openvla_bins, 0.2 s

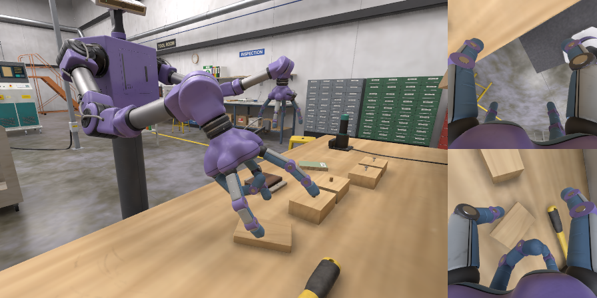R 82 124 485, 49 87 8, -29 25 -93, 122, tips 0 -63 179, 109 0 179, 0 78 180, 26 0 114. L 302 -162 1227, 3 92 40, -43 37 -82, 195, tips 0 110 179, 110 0 179, 0 -110 179, -110 0 179. Camera 321, 0 -97 -26

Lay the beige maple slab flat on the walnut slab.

128 128 128 128 128 128 144 128 128 128 128 128 128 128 121 128 128 128 128 128 128 128 128 128 128 255 128 128 128 128 128 128 128 128 128 128 128 128
